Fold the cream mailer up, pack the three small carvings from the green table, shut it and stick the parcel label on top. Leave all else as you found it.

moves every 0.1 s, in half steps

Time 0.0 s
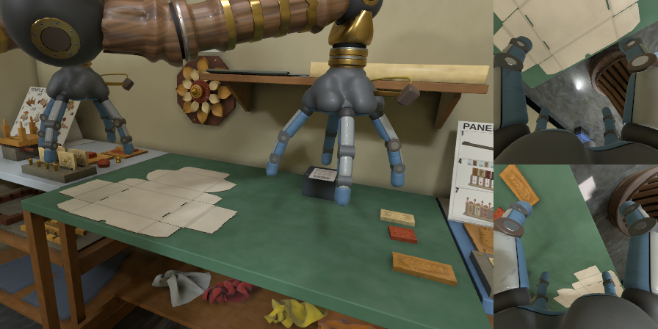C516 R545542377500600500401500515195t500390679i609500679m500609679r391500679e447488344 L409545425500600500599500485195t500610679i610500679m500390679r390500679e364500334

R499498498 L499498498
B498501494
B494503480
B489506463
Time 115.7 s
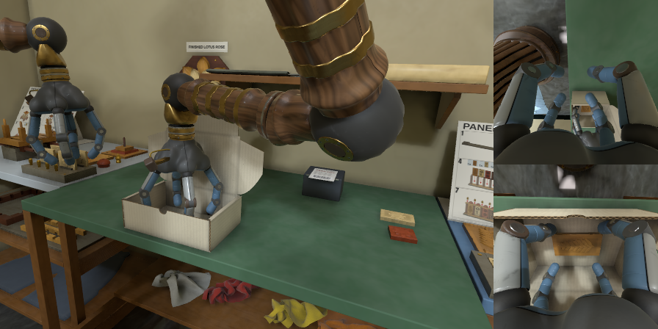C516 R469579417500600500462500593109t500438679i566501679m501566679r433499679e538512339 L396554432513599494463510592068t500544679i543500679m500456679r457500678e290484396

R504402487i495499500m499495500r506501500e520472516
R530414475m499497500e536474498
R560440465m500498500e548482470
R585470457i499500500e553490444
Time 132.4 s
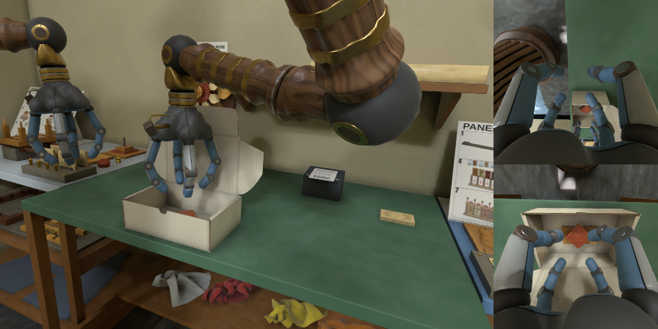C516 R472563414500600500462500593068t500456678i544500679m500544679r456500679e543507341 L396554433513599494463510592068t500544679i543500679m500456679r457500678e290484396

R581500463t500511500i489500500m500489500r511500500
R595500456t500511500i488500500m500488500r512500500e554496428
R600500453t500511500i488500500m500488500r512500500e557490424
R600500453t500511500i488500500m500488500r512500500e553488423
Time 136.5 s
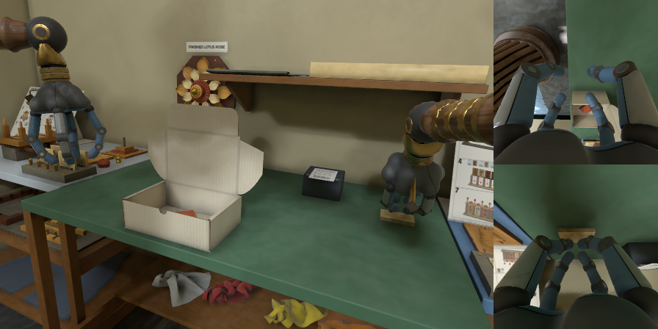C516 R611577434522582553458459581019t500480679i519499679m500519679r481500679e571497297 L396553432513599494463510592068t500544679i543500679m500456679r457500678e290484396

R515510558
R516508561
R516506563
R516508561e484478585
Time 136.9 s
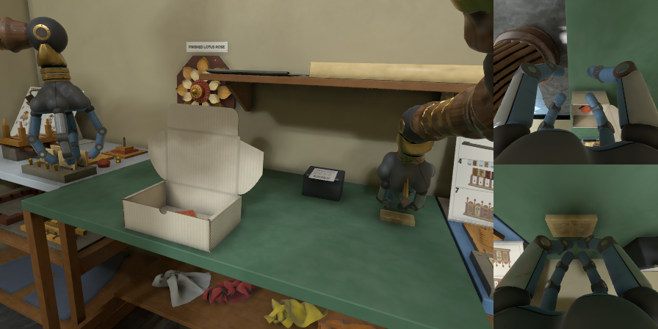C516 R614580446522582552458459581019t500480679i519499679m500519679r481500679e569495314 L396554432513599494463510592068t500544679i543500679m500456679r457500678e290484396

R513514549
R509518534
R499518504
R489514474
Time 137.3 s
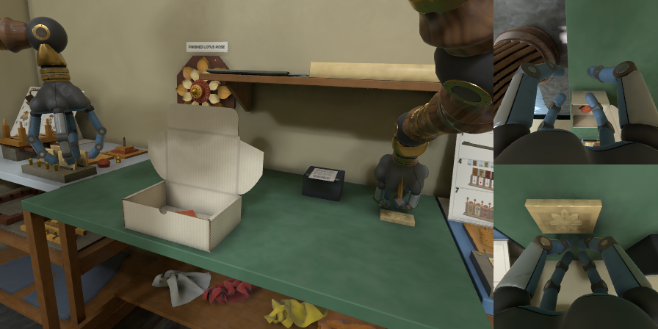C516 R616584455522582552458459581019t500480679i519499679m500519679r481500679e566493324 L396554432513599494463510592068t500544679i543500679m500456679r457500678e290484396

R479506450
R474500439i501500500
R470500436e508522427
R470500438e505518431
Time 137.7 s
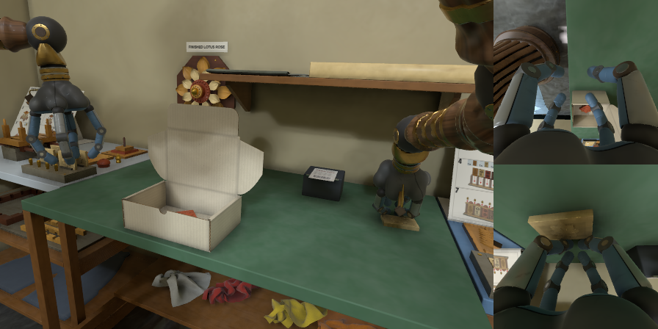C516 R611585443523582553458459581019t500481679i519500679m500519679r481500679e568498309 L396553432513599494463510592068t500544679i543500679m500456679r457500678e290484396

R472500438e500520434
R472500438e496520434
R473500441e494518440
R477500448e493514450
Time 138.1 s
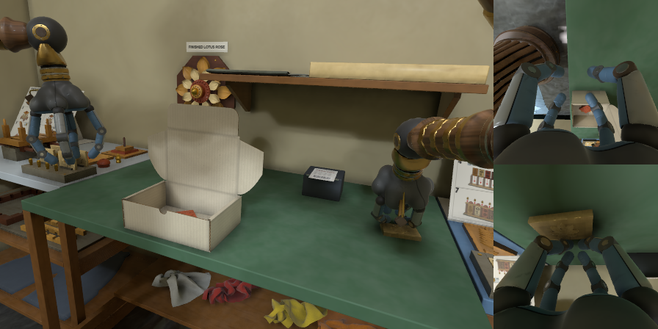C516 R605585430523582553458459581019t500481679i519500679m500519679r481500679e567503293 L396553432513599494463510592068t500544679i543500679m500456679r457500678e290484396

R486500469e497508474
R494500490500500500500e499502496
Re500498506
hold
